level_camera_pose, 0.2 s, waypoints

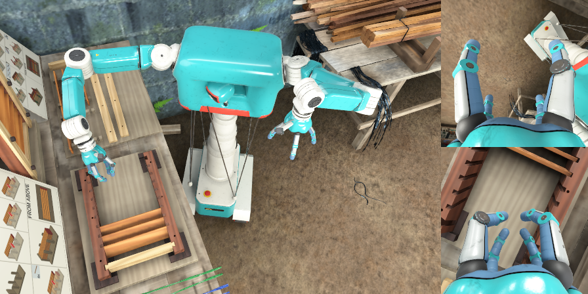R -358 1133 670, 39 84 -38, -92 38 -9, 33, tips 0 -23 123, 22 0 123, 0 23 123, -23 0 123. L 294 910 702, 0 100 0, -99 0 10, 126, tips 0 73 123, 73 0 123, 0 -73 123, -73 0 123. Base. Camera 1253, 5 81 58, 100 -6 0
R410783418539584462408538491033t500500500i500500500m500500500r500500500 L573728426500600500401500510126t500500500i500500500m500500500r500500500 B500500500

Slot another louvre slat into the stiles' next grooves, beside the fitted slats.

R401784429539589474409533475033m500501500r499500500
